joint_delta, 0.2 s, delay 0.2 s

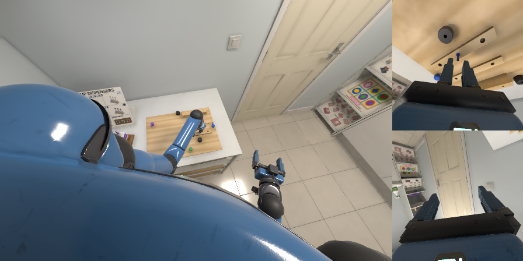R joints -3 -42 143 -1 -30 1, 392 -202 315, 94 4 -34, -4 100 0, 94. L joints -2 8 85 1 -83 -7, 527 194 72, 17 -2 -98, 16 99 0, 24. Torso joints 800. Base. Camera 90 27 908, 44 19 -88, 40 -92 0

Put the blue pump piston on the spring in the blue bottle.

R500500500501500499500 L500502491500508501501
